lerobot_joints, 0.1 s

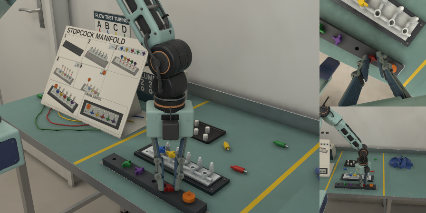R joints 11 41 -40 119 45 36 53, 331 -292 46, 0 0 -100, 70 -72 -1, 21. Torso joints 347. Base. Camera -179 -740 520, 67 62 -40, 68 -73 -1
{"j1.pos": 11.2, "j2.pos": 41.5, "j3.pos": -39.7, "j4.pos": 118.7, "j5.pos": 45.4, "j6.pos": 36.5, "j7.pos": 53.4, "grip.pos": 15, "t1.pos": 347.0, "forward.pos": 0.0, "left.pos": 0.0, "turn_left.pos": 0.0}

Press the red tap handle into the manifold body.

{"j1.pos": 10.2, "j2.pos": 40.3, "j3.pos": -41.0, "j4.pos": 118.9, "j5.pos": 44.2, "j6.pos": 37.5, "j7.pos": 54.4, "grip.pos": 0, "t1.pos": 347.1, "forward.pos": 0.0, "left.pos": 0.0, "turn_left.pos": 0.0}
